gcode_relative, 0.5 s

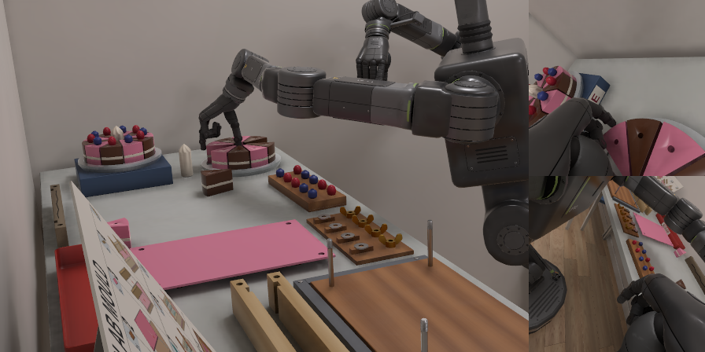R 296 -261 1012, 0 0 -100, 0 100 0, 51, tips 15 1 125, 15 92 126, 6 43 74, -10 40 66, -21 39 59. L 671 -87 914, -1 -1 -100, -100 0 1, 54, tips 15 0 125, 14 -93 125, 6 -44 71, -10 -40 62, -21 -40 56. Base. Camera -24 1548 1337, 32 -90 -28, -95 -32 -7

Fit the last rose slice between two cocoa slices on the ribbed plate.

T1 G91 G1 X0.0 Y0.0 Z0.0 A0.0 B0.0 C0.0 S51.3
T2 G91 G1 X0.7 Y5.6 Z14.0 A0.1 B0.1 C0.5 S53.3
T2 M100 (middle) 0.0 -0.2 1.1
T2 M100 (ring) 0.1 0.2 3.8
T2 M100 (little) 0.4 0.5 1.4
